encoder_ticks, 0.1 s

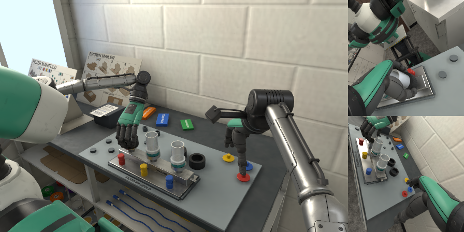R joints 132 72 -104 107 109 -67 -6, 498 -248 183, 1 0 -100, 75 66 0, 96, tips 15 -10 124, 21 105 124, 4 106 125, -12 106 122, -28 104 102. L joints 111 28 -100 67 131 -112 -124, 492 148 93, 1 0 -100, 98 22 1, 50, tips 24 -16 124, 21 -80 125, 5 -81 125, -12 -74 121, -28 -80 109. Torso joints 218. Base. Camera -6 -434 564, 71 54 -45, 59 -80 -2
3552,2870,862,3270,3283,1288,1976,96,15,-10,124,21,105,124,4,106,125,-12,106,122,-28,104,102,3308,2371,905,2815,3541,773,643,50,24,-16,124,21,-80,125,5,-81,125,-12,-74,121,-28,-80,109,218,0,0,2048

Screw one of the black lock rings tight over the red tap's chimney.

3519,2802,861,3250,3261,1335,2016,75,15,4,124,21,93,125,4,93,125,-12,93,122,-28,95,108,3309,2363,907,2807,3543,770,642,49,23,-15,124,21,-81,125,5,-82,125,-12,-75,122,-28,-82,109,218,0,0,2048
